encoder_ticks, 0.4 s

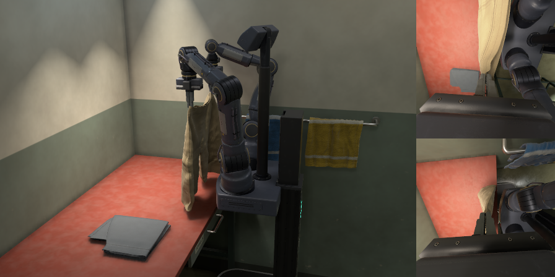R joints -11 -9 13 85 -17 112 -71, 280 -233 1338, 0 0 -100, -100 1 0, 2. L joints -66 1 -21 83 -15 110 131, 283 118 1337, 0 0 -100, -100 1 0, 2. Torso joints 583. Base. Camera -292 1799 1768, 27 -91 -32, -96 -28 -2
1918,1940,2200,3011,1851,3324,1245,2,1296,2060,1805,2989,1883,3302,3539,2,583,0,0,2048

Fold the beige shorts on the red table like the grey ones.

1918,1940,2200,3010,1851,3324,1244,1,1296,2060,1805,2989,1883,3303,3539,1,583,0,0,2048
